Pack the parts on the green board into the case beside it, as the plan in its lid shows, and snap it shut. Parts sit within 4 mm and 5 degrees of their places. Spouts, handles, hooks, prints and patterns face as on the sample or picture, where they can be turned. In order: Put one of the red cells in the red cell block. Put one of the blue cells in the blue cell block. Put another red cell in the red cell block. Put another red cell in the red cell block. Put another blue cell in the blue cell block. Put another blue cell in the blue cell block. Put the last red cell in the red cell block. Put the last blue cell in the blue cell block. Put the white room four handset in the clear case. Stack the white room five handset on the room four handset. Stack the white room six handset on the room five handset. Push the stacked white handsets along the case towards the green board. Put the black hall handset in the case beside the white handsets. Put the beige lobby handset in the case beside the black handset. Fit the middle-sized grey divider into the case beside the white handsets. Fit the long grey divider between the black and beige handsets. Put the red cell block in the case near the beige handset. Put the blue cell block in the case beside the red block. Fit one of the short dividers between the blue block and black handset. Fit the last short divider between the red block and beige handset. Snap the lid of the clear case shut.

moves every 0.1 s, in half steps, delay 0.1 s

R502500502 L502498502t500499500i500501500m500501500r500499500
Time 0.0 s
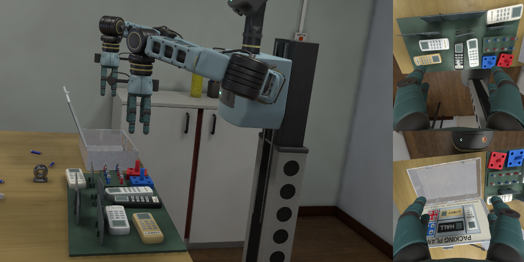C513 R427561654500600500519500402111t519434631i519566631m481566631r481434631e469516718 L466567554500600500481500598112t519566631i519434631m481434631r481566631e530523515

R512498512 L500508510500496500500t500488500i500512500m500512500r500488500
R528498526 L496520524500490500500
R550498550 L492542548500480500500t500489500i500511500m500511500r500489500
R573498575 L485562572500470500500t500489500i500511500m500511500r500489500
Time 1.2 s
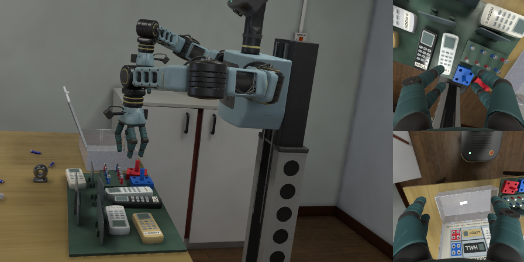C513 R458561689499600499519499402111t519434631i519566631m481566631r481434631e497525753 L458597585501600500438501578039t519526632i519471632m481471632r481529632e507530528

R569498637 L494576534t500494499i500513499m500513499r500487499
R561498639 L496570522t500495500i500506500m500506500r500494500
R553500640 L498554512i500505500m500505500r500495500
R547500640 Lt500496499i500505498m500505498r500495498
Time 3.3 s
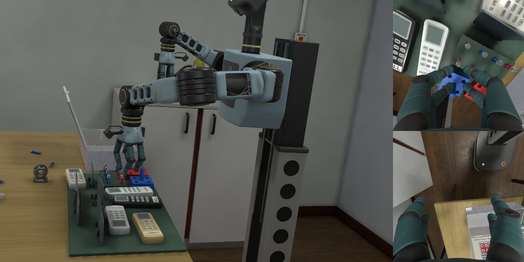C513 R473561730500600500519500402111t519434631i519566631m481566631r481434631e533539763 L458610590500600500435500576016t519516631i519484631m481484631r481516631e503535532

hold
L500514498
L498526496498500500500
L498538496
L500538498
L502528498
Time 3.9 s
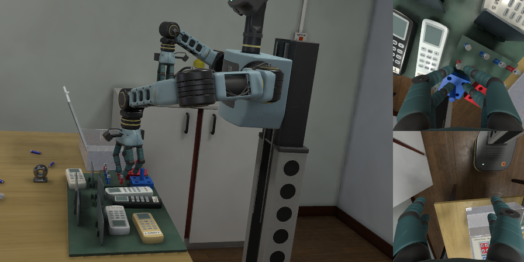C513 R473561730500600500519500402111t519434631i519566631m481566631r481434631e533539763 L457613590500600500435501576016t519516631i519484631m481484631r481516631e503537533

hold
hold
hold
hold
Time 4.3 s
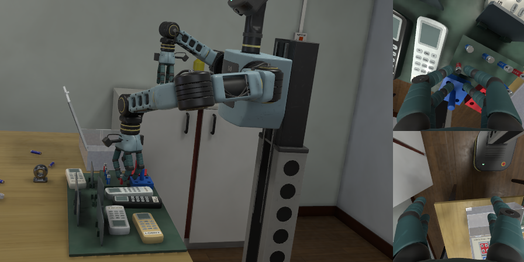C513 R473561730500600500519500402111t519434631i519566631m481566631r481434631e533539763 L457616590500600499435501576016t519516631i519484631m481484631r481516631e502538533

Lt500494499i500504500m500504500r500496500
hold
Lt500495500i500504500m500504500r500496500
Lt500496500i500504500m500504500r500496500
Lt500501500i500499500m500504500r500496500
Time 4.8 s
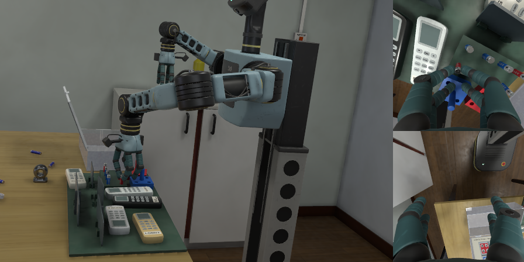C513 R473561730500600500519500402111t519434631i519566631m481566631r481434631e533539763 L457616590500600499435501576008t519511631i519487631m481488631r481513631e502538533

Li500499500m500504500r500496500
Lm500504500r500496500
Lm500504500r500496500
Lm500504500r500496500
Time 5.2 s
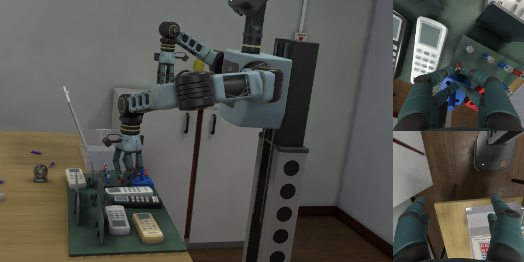C513 R473561730500600500519500402111t519434631i519566631m481566631r481434631e533539763 L457616590500600499435501576010t519512631i519486631m481492631r481508631e502538533

Lt500498500i500505499m500503499r500497499
Lt500494498i500510496m500507496r500493496
Lt500496500i500505500m500503500r500497500
Lt500498499i500503499m500504499r500496499
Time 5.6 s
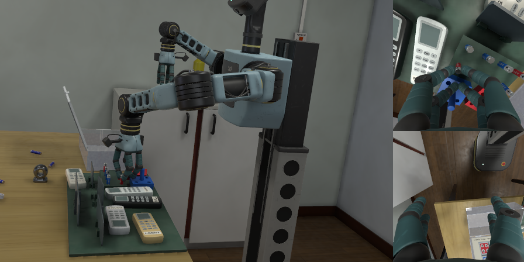C513 R473561730500600500519500402111t519434631i519566631m481566631r481434631e533539763 L457616590500600499435501576006t519511631i519488631m481494631r481506631e502538533

Lt500495498i500508497m500509496r500491496
L502496500t500492496i500513494m500514493r500486493
L502478500
L502452500
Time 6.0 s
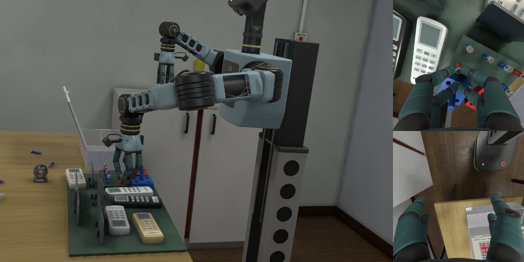C513 R473561730500600500519500402111t519434631i519566631m481566631r481434631e533539763 L457616590500600499435501576005t519510630i519488631m481494631r481506631e502538533

L506418506
L510394516500502500500
L518394532500508500500
L526410550500520500500
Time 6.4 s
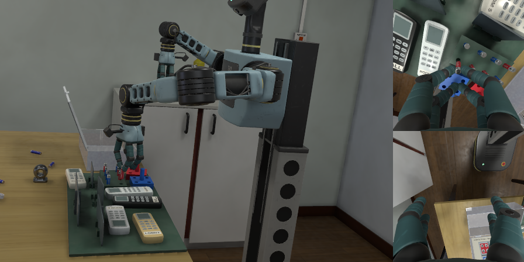C513 R473561730500600500519500402111t519434631i519566631m481566631r481434631e533539763 L458604591500600499435500576005t519510630i519488631m481494631r481506631e503532532

L537434578500538500500
L549456600500558500500
L553482610500568498500
L553504606500570498500
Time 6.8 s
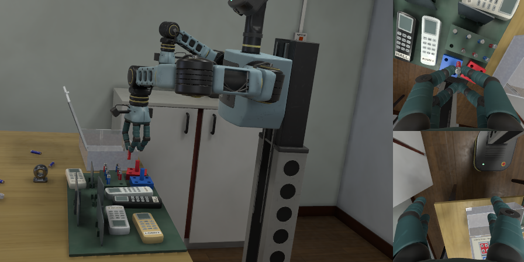C513 R473561730500600500519500402111t519434631i519566631m481566631r481434631e533539763 L463594603499600499451500587005t519510630i519489631m481494631r481506631e499529538

L545524590502556498500
L537538572502540500500
L528550552
L520560538
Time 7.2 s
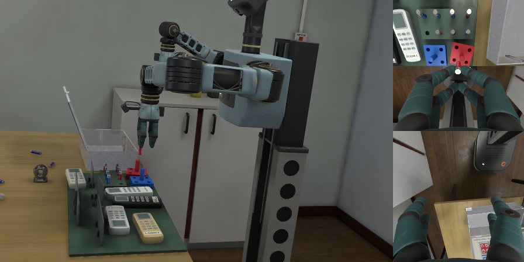C513 R473561730500600500519500402111t519434631i519566631m481566631r481434631e533539763 L469598617500600499478501598005t519510630i519489631m481494631r481506631e493531546

L514564524
L510562512
L506544504
hold
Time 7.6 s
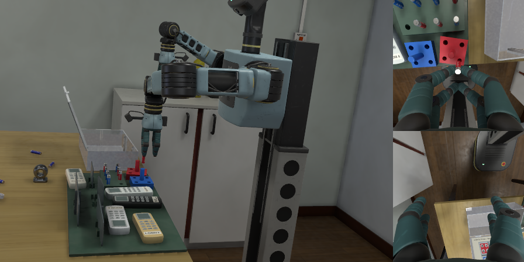C513 R473561730500600500519500402111t519434631i519566631m481566631r481434631e533539763 L471607621500600499481501598005t519510630i519489631m481494631r481506631e492536549

L502510500
hold
hold
hold
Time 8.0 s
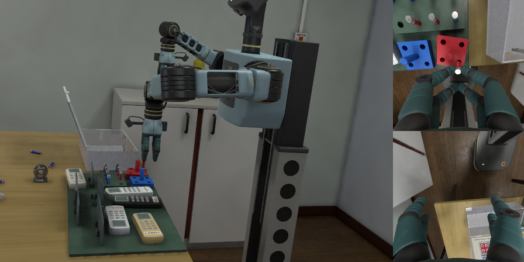C513 R473561730500600500519500402111t519434631i519566631m481566631r481434631e533539763 L471609621500600500481500598005t519510630i519489631m481494631r481506631e491537549

hold
L502500498
L502504500
L502506500
L502508500
L504510498
L504512498
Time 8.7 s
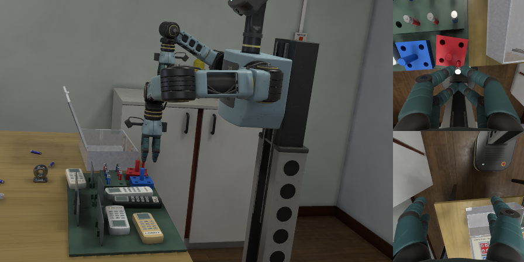C513 R473561730500600500519500402111t519434631i519566631m481566631r481434631e533539763 L471610621500600500481500598005t519510630i519489631m481494631r481506631e491537550

L504514498
L502516498
L502516500
L502516500
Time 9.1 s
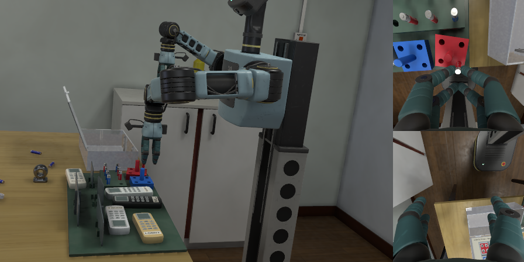C513 R473561730500600500519500402111t519434631i519566631m481566631r481434631e533539763 L471613621500600500481500598005t519510630i519489631m481494631r481506631e491538550

L502514500
L502512498
hold
hold
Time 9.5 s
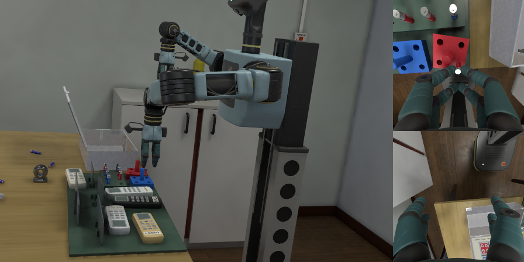C513 R473561730500600500519500402111t519434631i519566631m481566631r481434631e533539763 L471615621500600500481500598005t519510630i519489631m481494631r481506631e491539550

L502500498
hold
hold
Lt500496499i500508497m500508497r500492497
L502500498t500499500i500501500m500501500r500499500
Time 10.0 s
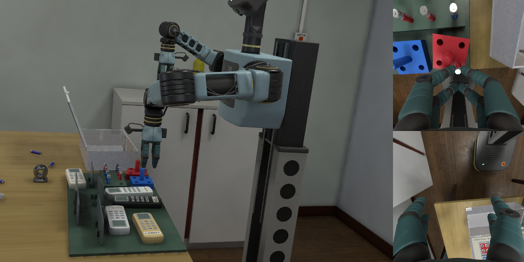C513 R473561730500600500519500402111t519434631i519566631m481566631r481434631e533539763 L471615621500600500481500598005t519510630i519488631m481494631r481506631e491539550

Lt500502500i500498500m500498500r500502500
L502496498t500504500i500496500m500496500r500504500e498494504
L502474500t500506499i500494499m500491499r500509499e498482502
L500452498t500505500i500495500r500508500
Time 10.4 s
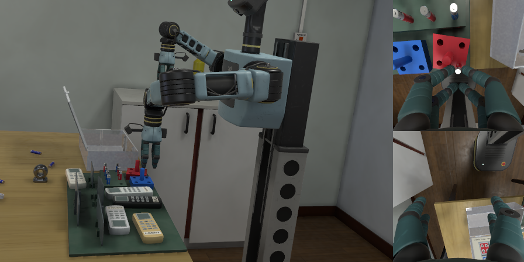C513 R473561730500600500519500402111t519434631i519566631m481566631r481434631e533539763 L471615621500600500481500598014t519514631i519485631m481490631r481510631e491539550

L494436488t500502500i500499500m500494500r500506500
L488434476500504500500m500497500r500503500
L482448464500518500500
L474466450500534498500
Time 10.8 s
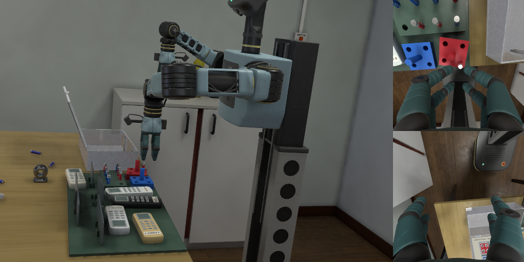C513 R473561730500600500519500402111t519434631i519566631m481566631r481434631e533539763 L470605619499600500483500598017t519517631i519483631m481484631r481516631e492534547

L459482424500554498500
L441492398500570500500
L427496373500582500500
L421498361500588500500
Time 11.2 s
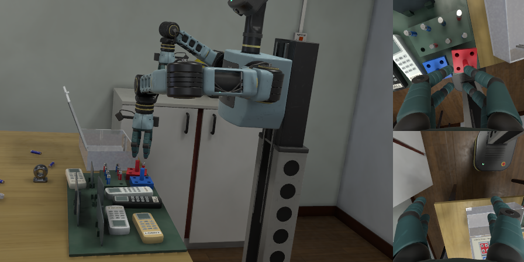C513 R473561730500600500519500402111t519434631i519566631m481566631r481434631e533539763 L462603606500600500514500599017t519516631i519483631m481484631r481516631e497533539

L429500371500586500500
L439502389500578502500
L455508416500562502500
L465514436498546502500
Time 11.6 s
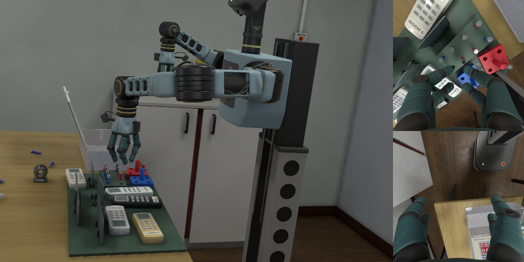C513 R473561730500600500519500402111t519434631i519566631m481566631r481434631e533539763 L452603588500600501553499585017t519516631i519483631m481484631r481516631e503533532

L474530452498528500500
L482540464
L490536478
L496522488
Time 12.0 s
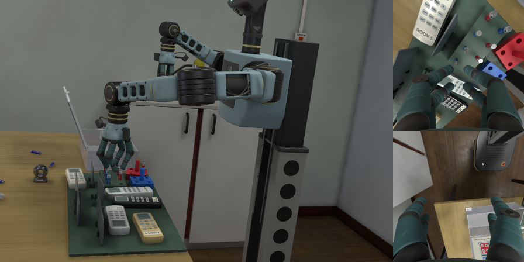C513 R473561730500600500519500402111t519434631i519566631m481566631r481434631e533539763 L448608582501600500563500578017t519516631i519483631m481484631r481516631e503536532

hold
hold
hold
L502514498502500502500
L502528498
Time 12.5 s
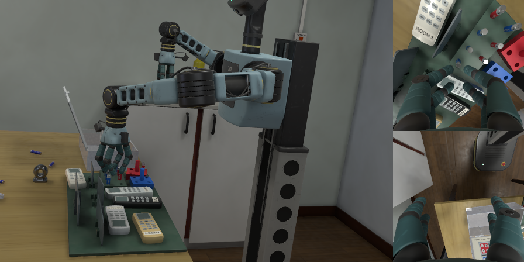C513 R473561730500600500519500402111t519434631i519566631m481566631r481434631e533539763 L448610581500600500563500578017t519516631i519483631m481484631r481516631e503536532

L502538498
L502538498
L502528498
hold
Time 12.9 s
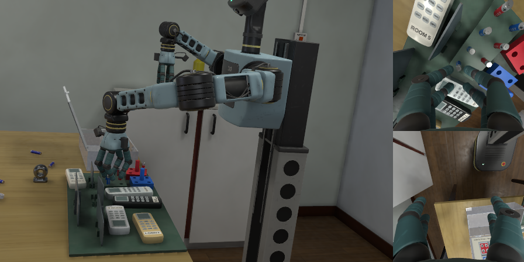C513 R473561730500600500519500402111t519434631i519566631m481566631r481434631e533539763 L448615581500600500563500578017t519516631i519483631m481484631r481516631e503539532

hold
hold
hold
Lt500496500i500505500m500504500r500495500
hold
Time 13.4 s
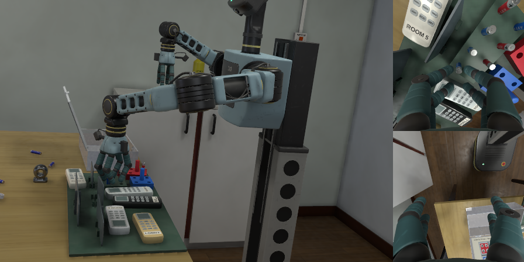C513 R473561730500600500519500402111t519434631i519566631m481566631r481434631e533539763 L448616581500600500563500578016t519516631i519484631m481484631r481516631e503539532

Lm500504500r500495500
Lt500496500i500505500m500505500r500495500
Li500505500r500495500
Lt500501500i500499500m500505500r500495500
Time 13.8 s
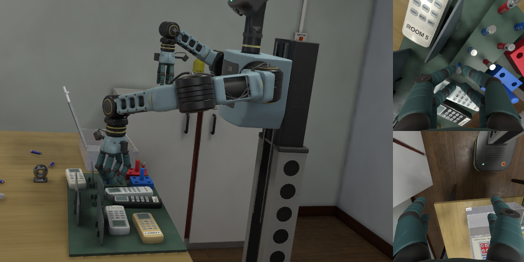C513 R473561730500600500519500402111t519434631i519566631m481566631r481434631e533539763 L448616581500600500563500578008t519512631i519488631m481489631r481510631e503539532

Li500499499m500505500r500495500
Lm500505500
Lt500497500i500505499m500502499r500497499
Lt500494498i500510497m500507496r500493496
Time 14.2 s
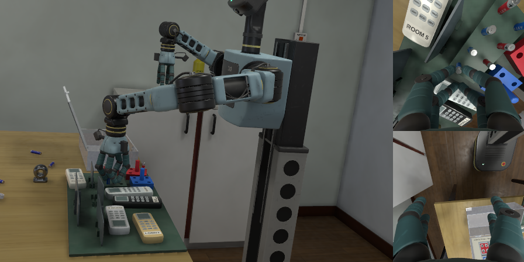C513 R473561730500600500519500402111t519434631i519566631m481566631r481434631e533539763 L448616581500600500563500578010t519513631i519487631m481493632r481507632e503539532

Lt500491497i500515495m500511494r500488494
Li500514494m500511494r500488493
L502496500m500511494r500488494
L502478500t500491496e498482500
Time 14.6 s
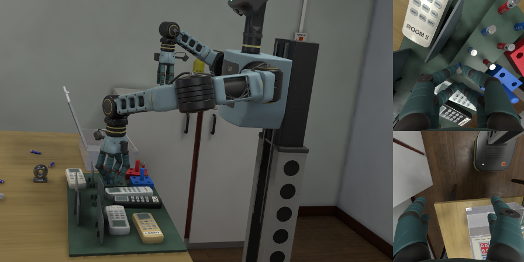C513 R473561730500600500519500402111t519434631i519566631m481566631r481434631e533539763 L448616581500600500563500578005t519512631i519490631m481494630r481505630e503539532

L502456500e500474498
L510442500m500511495
L518440502500504500500
L526454504500518500500
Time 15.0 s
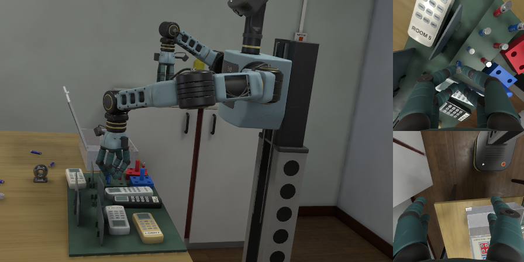C513 R473561730500600500519500402111t519434631i519566631m481566631r481434631e533539763 L448611581500600500563500578005t519511630i519490631m481494630r481505630e504535531

L532468504500534500500
L544482506500556500500
L558490510500572500500
L566496511500580500500
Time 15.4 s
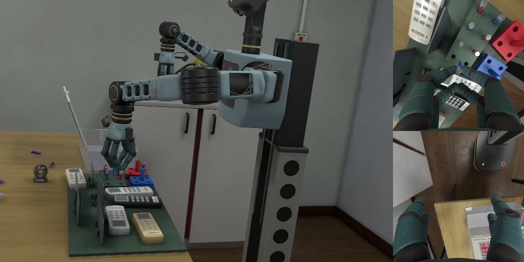C513 R473561730500600500519500402111t519434631i519566631m481566631r481434631e533539763 L453606582499600500576500565005t519511630i519490631m481494630r481505630e507533528

L568498511500580500500
L558502508500568500500
L544506506500554500500
L530516506500534498500
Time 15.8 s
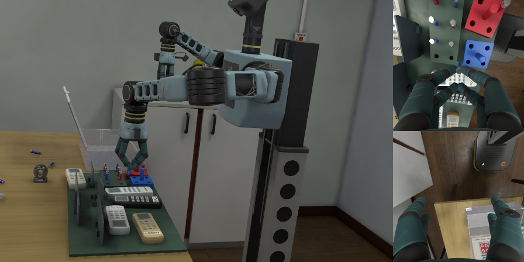C513 R473561730500600500519500402111t519434631i519566631m481566631r481434631e533539763 L462605584499600500595501530005t519511630i519490631m481494630r481505630e510533525

L522526504
L514524502
hold
hold
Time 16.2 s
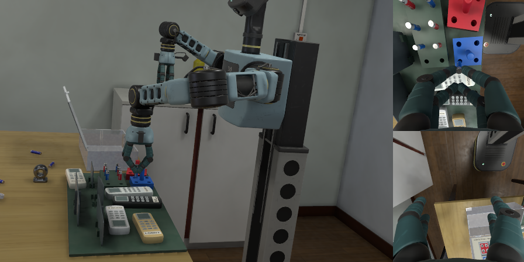C513 R473561730500600500519500402111t519434631i519566631m481566631r481434631e533539763 L465609585500600500598500519005t519511630i519490631m481494630r481505630e510535525

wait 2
Lt500492497
L502502498
L502506498
L502508498
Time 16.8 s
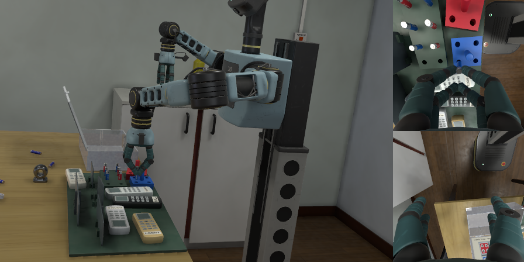C513 R473561730500600500519500402111t519434631i519566631m481566631r481434631e533539763 L466609585500600500598500519005t519512630i519490631m481494630r481505630e510535525

L502510498
L502510498
L502512498
L502514498
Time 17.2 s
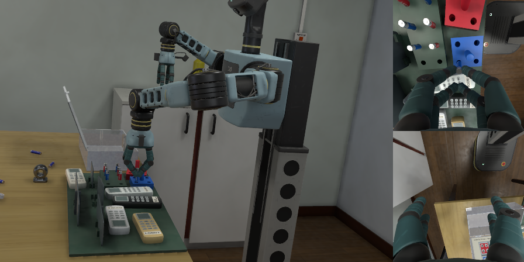C513 R473561730500600500519500402111t519434631i519566631m481566631r481434631e533539763 L466611584500600500598500519005t519512631i519490631m481494630r481505630e510536525

L502516498
L502516500
L502516500
L502514500
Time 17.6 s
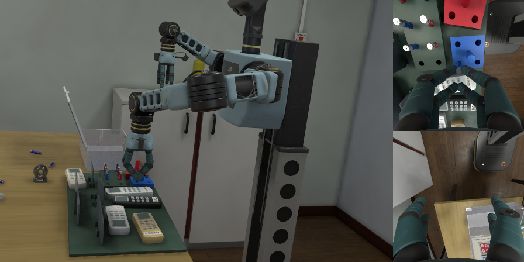C513 R473561730500600500519500402111t519434631i519566631m481566631r481434631e533539763 L466613584500600500598500519005t519512631i519490631m481494630r481505630e510537526

L502512500
hold
hold
L502500498
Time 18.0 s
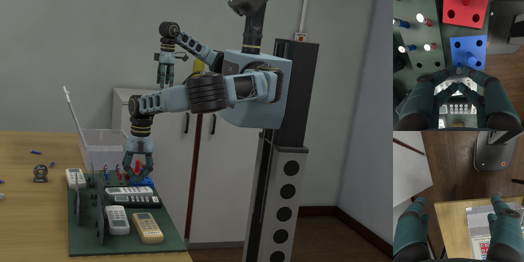C513 R473561730500600500519500402111t519434631i519566631m481566631r481434631e533539763 L466615584500600500598500519005t519512631i519490631m481494630r481505630e510537526

hold
hold
Lt500495499i500508497m500507497r500493497
L502500500t500499500i500501500m500501500r500499500
Lt500502500i500498500m500498500r500502500
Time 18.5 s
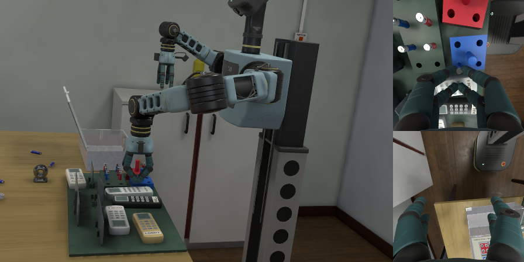C513 R473561730500600500519500402111t519434631i519566631m481566631r481434631e533539763 L466615584500600500598500519006t519512631i519490631m481493631r481505631e510537526

L502496500t500504500i500496500m500496500r500504500
L502480498t500505499i500496499m500495499r500505499
L502462498t500503500i500496500m500495500r500505500e502480498
L496452500500502500500t500501500m500495500r500507500e500474498
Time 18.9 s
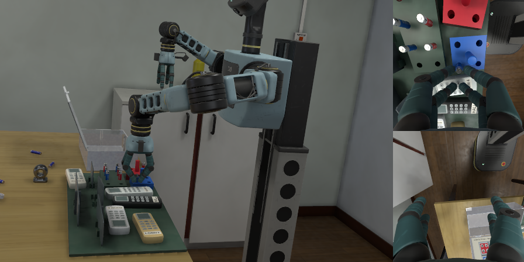C513 R473561730500600500519500402111t519434631i519566631m481566631r481434631e533539763 L466613584500600500598500519015t519517631i519485631m481488630r481510630e510537525

L490450504500504500500t500499500m500496500
L478462510500514500500t500499500m500497500r500504500
L466474516500526500500i500499500
L450488524500538500500m500499501
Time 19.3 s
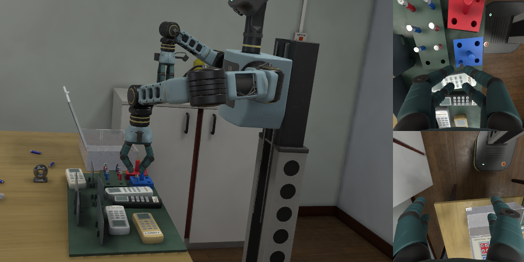C513 R473561730500600500519500402111t519434631i519566631m481566631r481434631e533539763 L463607585500600500599500514016t519516631i519484631m481484630r481515631e509533527

L438494529500546500500
L440500528500546502500r500501500
L452504524500540502500
L466514516500528502500
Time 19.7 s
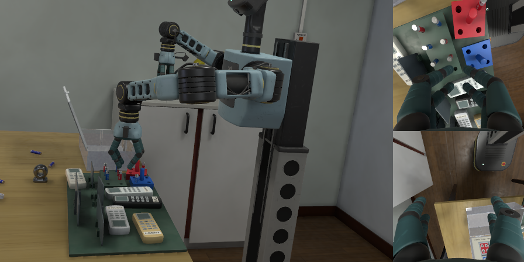C513 R473561730500600500519500402111t519434631i519566631m481566631r481434631e533539763 L454607590500600500600500491016t519516631i519484631m481484631r481516631e502534533

L476522512
L486520506
L492514502
L498506500
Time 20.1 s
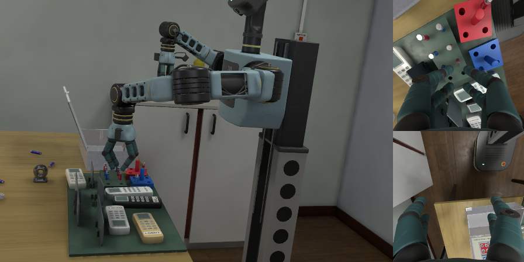C513 R473561730500600500519500402111t519434631i519566631m481566631r481434631e533539763 L451609591500600500599500484016t519516631i519484631m481484631r481517631e500535536

hold
hold
L502512498
L502526498500498500500
L502536498
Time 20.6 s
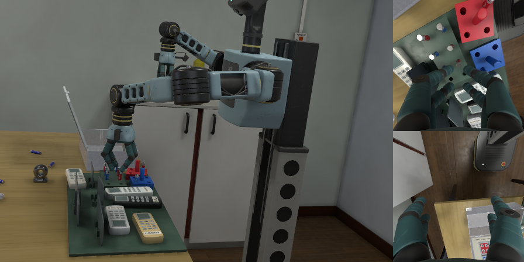C513 R473561730500600500519500402111t519434631i519566631m481566631r481434631e533539763 L450611591500600500599500484016t519516631i519484631m481484631r481517631e500536536

L502538498
L502528498
hold
hold
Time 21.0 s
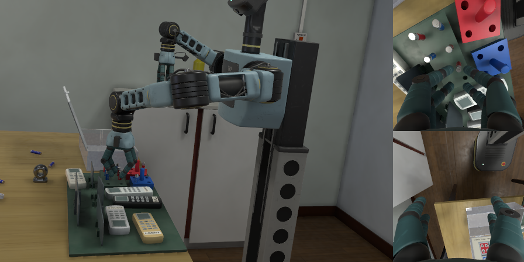C513 R473561730500600500519500402111t519434631i519566631m481566631r481434631e533539763 L450616591500600500599500485016t519516631i519484631m481484631r481517631e499539537

hold
hold
Lt500496500i500505500m500506500r500496500
hold
Lt500496500i500505500m500506500r500496500
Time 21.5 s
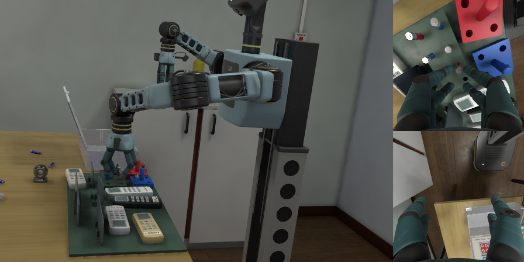C513 R473561730500600500519500402111t519434631i519566631m481566631r481434631e533539763 L450616591500600500599500485012t519514631i519485631m481486631r481515631e499539537

Lt500496500i500505500m500506500r500496500
Lt500500501i500501500m500506500r500496500
Lt500501500m500506500r500496501
Lr500496500
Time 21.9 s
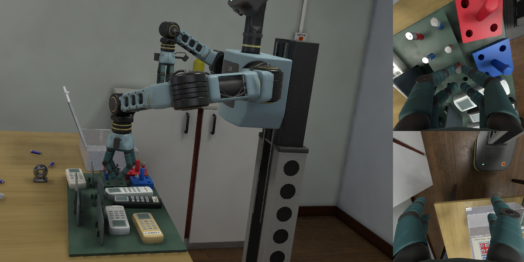C513 R473561730500600500519500402111t519434631i519566631m481566631r481434631e533539763 L450616591500600500599500485008t519512632i519488632m481493631r481510631e499539537

Lr500495500
Lt500498499i500503499m500503499r500498499
Lt500494498i500508497m500508496r500493497
Lt500491497i500513495m500513494r500489495
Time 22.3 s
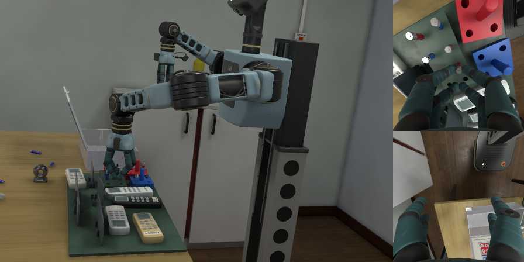C513 R473561730500600500519500402111t519434631i519566631m481566631r481434631e533539763 L450616591500600500599500485008t519513631i519488631m481495632r481508631e499539537

Lt500491497i500514494m500514493r500487494
L502496500
L502480500
L502462500
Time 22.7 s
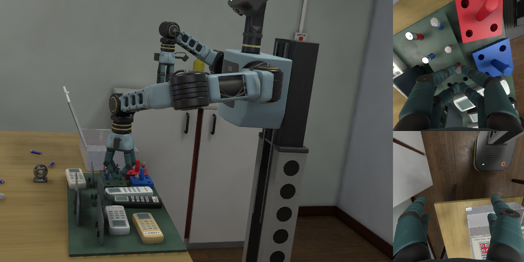C513 R473561730500600500519500402111t519434631i519566631m481566631r481434631e533539763 L450616591500600500599500485005t519511631i519489631m481496631r481508631e499538537

L506444506
L512438516500496500500
L524448540500486500500
L534464560500476500500
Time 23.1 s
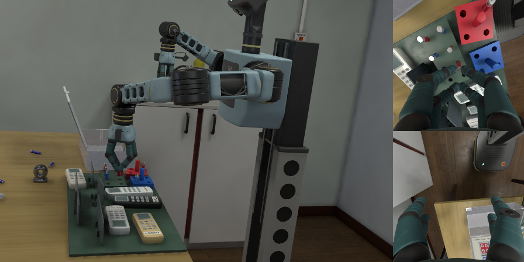C513 R473561730500600500519500402111t519434631i519566631m481566631r481434631e533539763 L451608593500600500599500487005t519511631i519489631m481496631r481508631e500535536

L539484568500472500500e480490526
L536498560500474500500e480496526
L528514542500482500500e484500522
L518524526
